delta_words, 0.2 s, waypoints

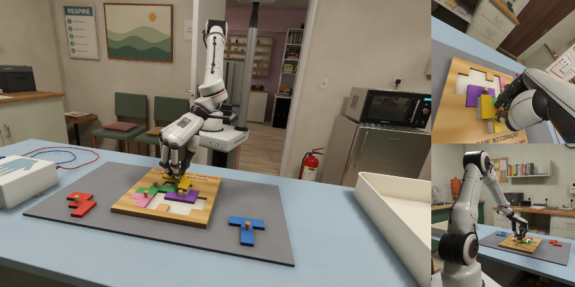R -99 328 651, -10 99 7, -65 -1 -76, 3, tips 21 53 177, 34 78 179, 9 78 178, -14 58 86, -30 57 78. Base. Camera 404, 2 32 95, 100 -7 0

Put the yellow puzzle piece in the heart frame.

R left 1 down 4 tipaway 0 close 3t501506499i499496499m500499500r500500500l501500500 B500500500
